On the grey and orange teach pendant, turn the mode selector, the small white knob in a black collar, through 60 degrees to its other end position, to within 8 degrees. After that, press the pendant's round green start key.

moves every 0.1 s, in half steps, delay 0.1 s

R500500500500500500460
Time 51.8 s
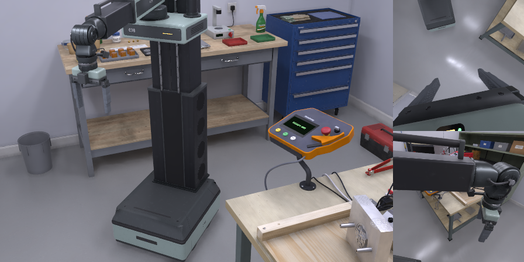C527 R405661604500600500591500459110e409594629

R509500501500498500460
R525500503500498497460
R544500507501496496460
R562500509499494494460
R581500510499490494460
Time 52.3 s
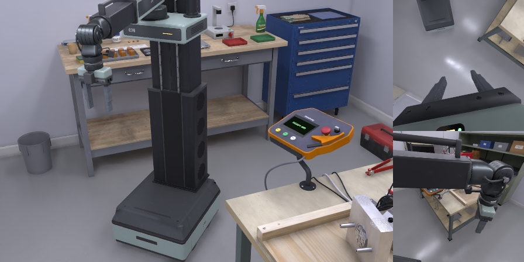C527 R414661606503600500593497462050e416594631

R597498512499488492469
R606498513500488490500
R607498514500490490500
R607498514498490489500
R607496514498488489500
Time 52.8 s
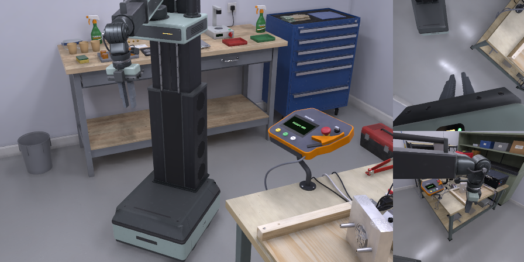C527 R443661610511599499596489473019e436594635

R607496514498488489500
R608496513498488489500
R607496514498488489500
R609494516496488488500
R607494514496488488500
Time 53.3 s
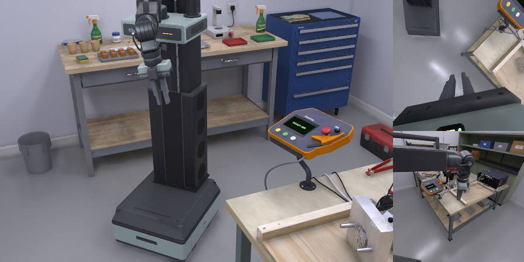C527 R473660615521598499597480484019e456594640

R606494513498490489500
R608494513498490489500
R607492514495488489500
R607492514494488488500
R607490514496488488500
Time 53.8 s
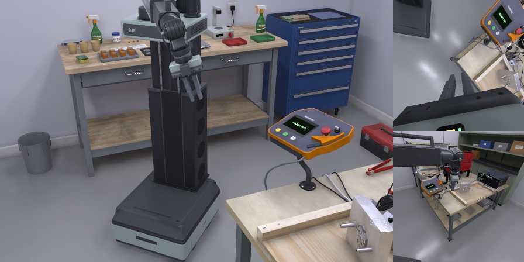C527 R503658619530595498595470496019e477594644

R607490514496490488500
R608490513495490489500
R606490513495488489500
R607488514494488488500
R607488514494490488500
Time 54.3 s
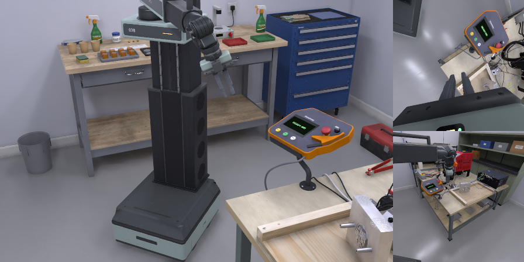C527 R533656624539592499592461508019e497594648

R607488514495490489500
R607488514495490489500
R606488513494490488500
R606486513494490488500
R606486513494490488500
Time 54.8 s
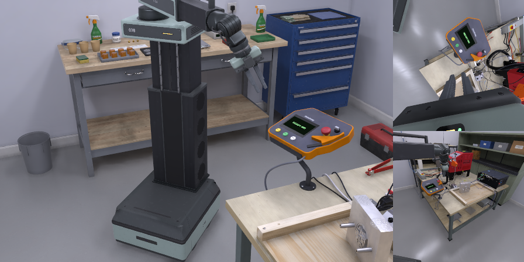C527 R563653628548588498586453518019e519594651

R606486513494490488500
R607486514492490490500
R607486514492490490500
R608484513492490490500
R607484512492490490500
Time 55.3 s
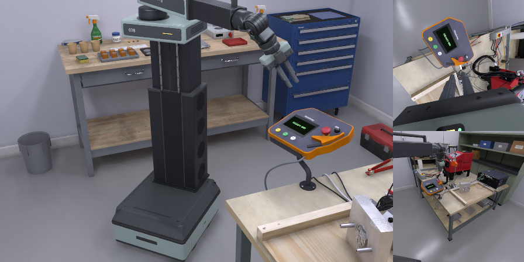C527 R593649633556583498579447530019e540594654

R607484514492490490500
R607484514492490490500
R606484513492492490500
R597484512492492490500
R581486510493494493500
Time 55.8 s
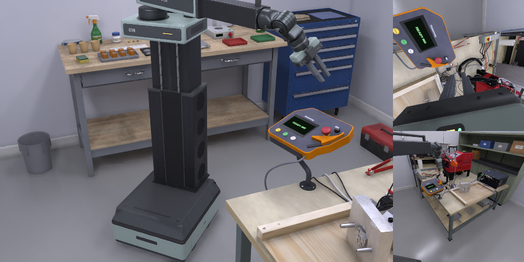C527 R622646637563577498571443540019e563594657

R562488509495496494500
R546490508496496495500
R525494503
R508496499
R501498498498500499500
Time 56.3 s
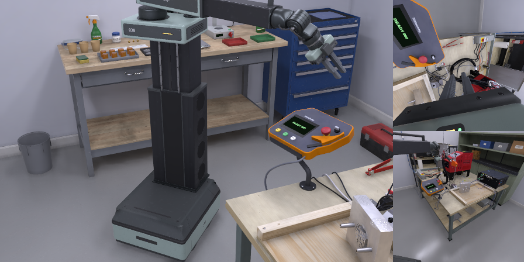C527 R633644639566575498568441544019e571594658

R500498500
hold
R500502500
R500512500e500512500
R500522500e498524499
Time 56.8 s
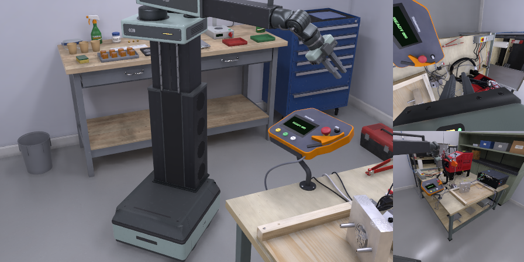C527 R633645639566575497568441544019e571595658

R500534500e498534499
R500544500e501540498
R500552500e504544498
R500556500e507542497
R500554500e506542499
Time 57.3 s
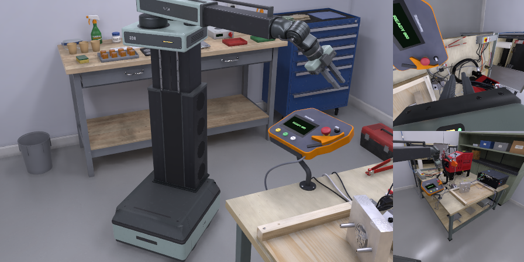C527 R633657639565576497569442544019e572606658

R499548502e501542498
R499550502e501542498
R500550500e501542498
R500548500e501542498
R500550500e501542498
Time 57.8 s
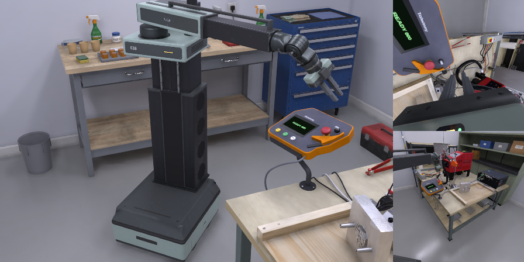C527 R633670639565576497569442544019e572619658

R500548500e501542498
R500548500e501542498
R500548500e501544498
R500550500e501542498
R500550500e502542497
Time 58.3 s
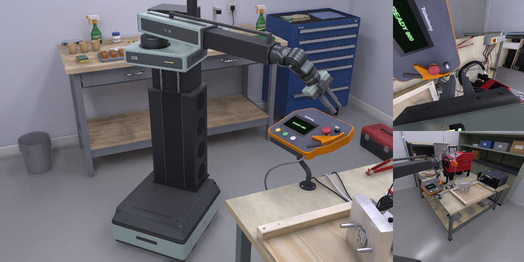C527 R633682639565576497569442544019e572631658

R500548500e501542498
R500542500e497542498
R500534500e493540500
R500520500e496524499
hold
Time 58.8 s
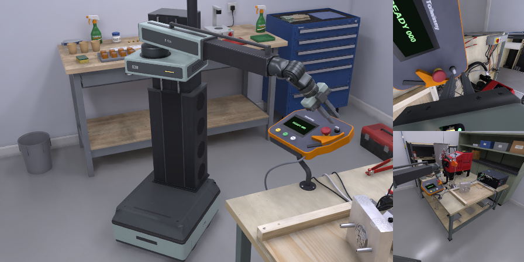C527 R633692639567575497568441544019e571642658

hold
hold
hold
R501504498500498503500
R504508498499498504500
R507512497500498507500
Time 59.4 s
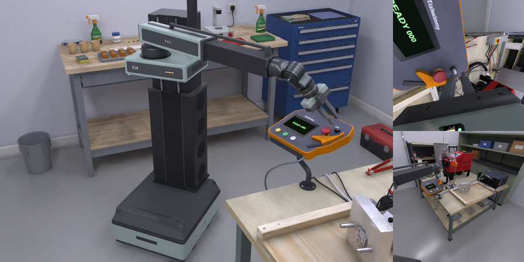C527 R633692639566576498568442545019e572642658

R507518500501496513500
R507522500500496514500
R508524503500496517500
R507524505499496519500
R506522502500496517500
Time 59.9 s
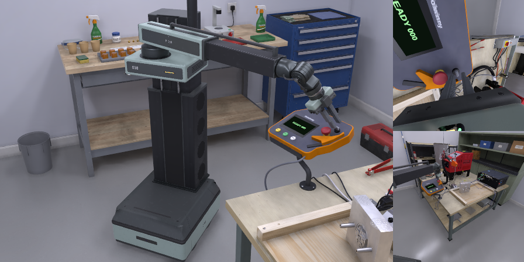C527 R636698639555584500574452548019e581642656

R503516502500496514500
R502510501499498509500
R502504501
R500502500500500503500
hold
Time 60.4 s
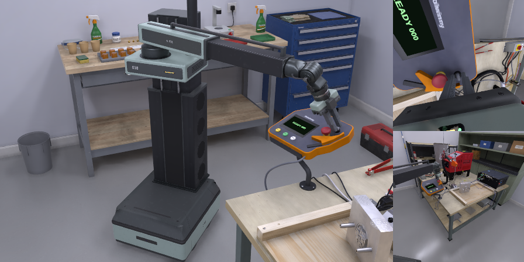C527 R636701639547588500577459549019e586642656

R500500500500500500481
hold
hold
hold
hold
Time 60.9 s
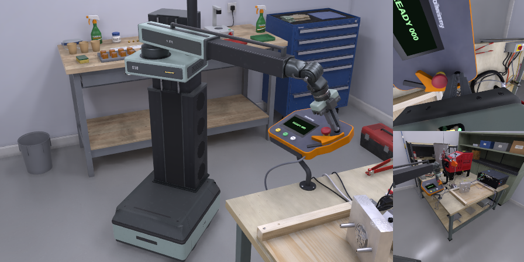C527 R636701639547588500577459549010e587642656

hold
R500500500514524498500
R500500500528552498500
R500500500537568499500
R498498499543578498500
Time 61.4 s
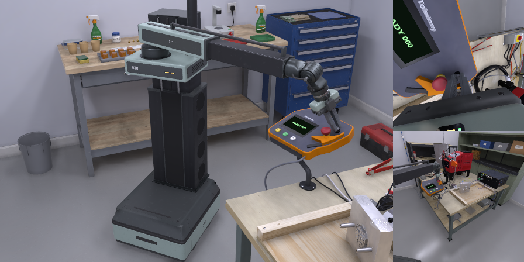C527 R636701640547588500586454522011e587642656

R498498499543580498500
R498498499540574499500
R498496499530556499500
R498496499518534498510
R498496499507516497506
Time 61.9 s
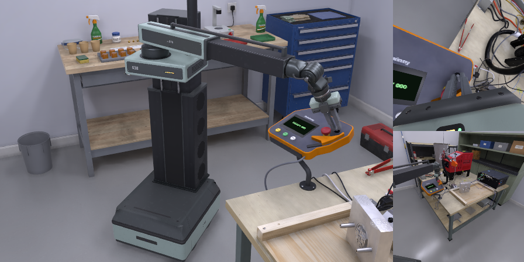C527 R637701640546589501579460453012e587642656

hold
hold
R498498499
hold
hold
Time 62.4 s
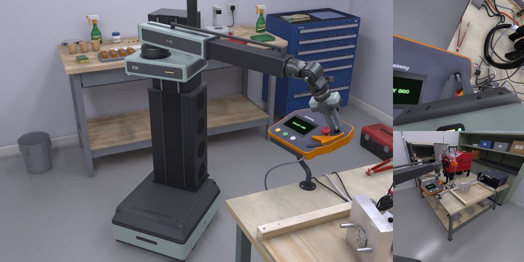C527 R636701640547588500576460449018e586642656

hold
R498496499501500496500
R497488498502500490500
R490480500503500482500
R487474508502498480500
R479480527504498483500
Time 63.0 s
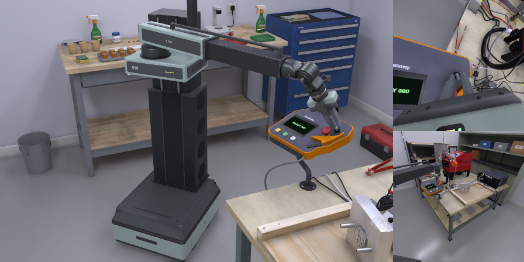C527 R635698640555584502572454449018e579642656

R469488544506496492482
R454498555507496500500
R438506557510496507500
R422516545511494512500
R410522527512492518500
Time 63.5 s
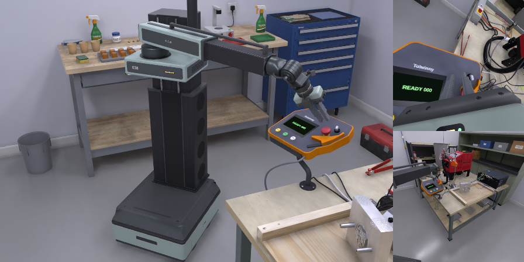C527 R622697652557582509573455448000e565642664

R408526513509494521500
R404528504507494525500
R408528499505494531500
R413526495503496531500
R431520493499496526500
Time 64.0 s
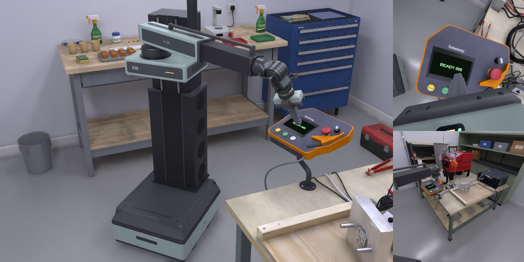C527 R597703654537592517583476450000e555642661

R455514495498498520500
R478508497
hold
hold
hold
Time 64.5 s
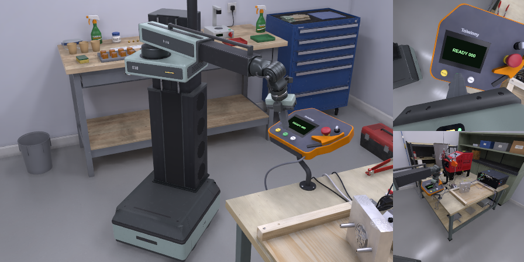C527 R588706653526595516586485451000e554642661

R500506500
R500518500e503518500
R500530500e503530500
R500534500e501534498
R500526500e501526498
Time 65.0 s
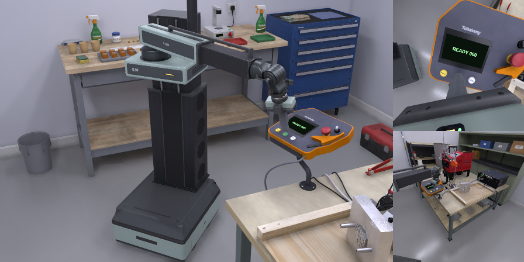C527 R588710653526595516586485451000e554647661

hold
hold
hold
R500502500
R500508500
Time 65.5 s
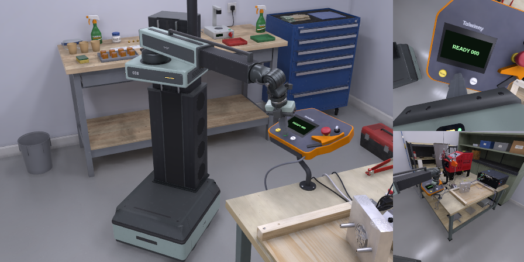C527 R588713653526595516586485451000e554649661

R500512500
hold
hold
hold
R498502499
